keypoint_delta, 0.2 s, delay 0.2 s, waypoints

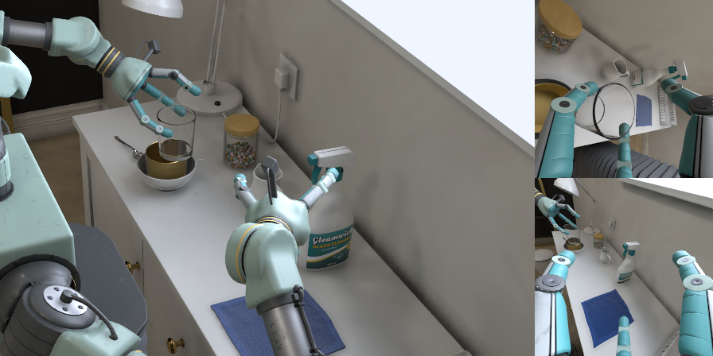R 80 804 1104, 18 32 93, 92 28 -28, 142, tips 0 -82 147, 71 41 147, -71 41 147. L -128 927 1571, 82 53 -19, 52 -85 -11, 95, tips 0 66 147, 45 -24 152, -43 -24 152. Camera 1149, 3 57 82, 100 -6 0

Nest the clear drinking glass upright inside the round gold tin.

R500500500500499499500499499 L480506549492514499507489496t500500500i491503500m510504499
